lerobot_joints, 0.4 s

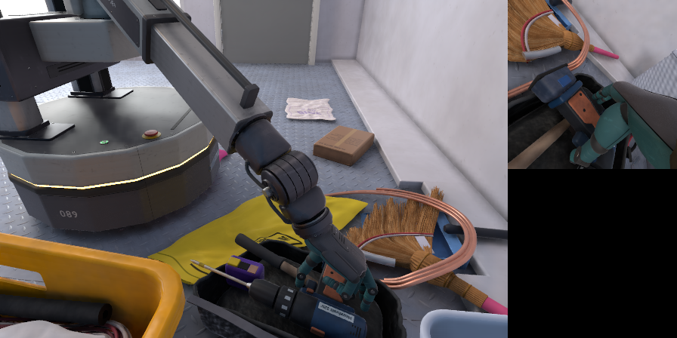R joints 42 64 257 17 -33 -47, 628 -475 103, -12 -15 -98, 98 -18 -10, 93, tips 15 -10 122, 24 103 119, 6 105 123, -9 31 78, -18 32 71. Torso joints 141. Camera 535 -839 559, -11 86 -50, 99 12 -1
{"j1.pos": 41.9, "j2.pos": 63.5, "j3.pos": 257.3, "j4.pos": 17.0, "j5.pos": -33.4, "j6.pos": -46.9, "grip.pos": 100, "thumb_x.pos": 15.0, "thumb_y.pos": -9.9, "thumb_z.pos": 122.0, "index_x.pos": 23.9, "index_y.pos": 103.2, "index_z.pos": 119.1, "middle_x.pos": 6.1, "middle_y.pos": 105.1, "middle_z.pos": 122.9, "ring_x.pos": -8.7, "ring_y.pos": 31.4, "ring_z.pos": 78.4, "little_x.pos": -18.5, "little_y.pos": 32.2, "little_z.pos": 70.6, "t1.pos": 141.2}

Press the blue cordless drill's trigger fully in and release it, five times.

{"j1.pos": 41.9, "j2.pos": 63.4, "j3.pos": 255.7, "j4.pos": 17.1, "j5.pos": -33.3, "j6.pos": -47.1, "grip.pos": 100, "thumb_x.pos": 14.8, "thumb_y.pos": -9.7, "thumb_z.pos": 122.0, "index_x.pos": 23.9, "index_y.pos": 103.3, "index_z.pos": 119.1, "middle_x.pos": 5.4, "middle_y.pos": 105.1, "middle_z.pos": 122.9, "ring_x.pos": -9.0, "ring_y.pos": 31.6, "ring_z.pos": 78.5, "little_x.pos": -18.1, "little_y.pos": 32.2, "little_z.pos": 70.7, "t1.pos": 141.2}
